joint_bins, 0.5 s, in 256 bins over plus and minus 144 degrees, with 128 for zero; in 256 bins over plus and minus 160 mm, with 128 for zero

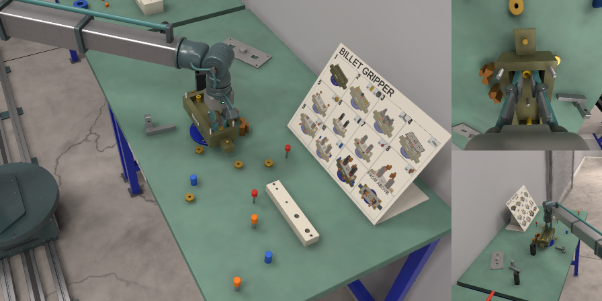R joints 45 89 221 246 0 -89 46, 706 -654 84, 0 -1 -100, -100 2 0, 12. Torso joints 679. Base. Camera 265 -1537 1027, 32 61 -73, 89 -46 0

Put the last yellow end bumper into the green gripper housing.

128 128 128 128 128 128 128 72 128 128 128 128
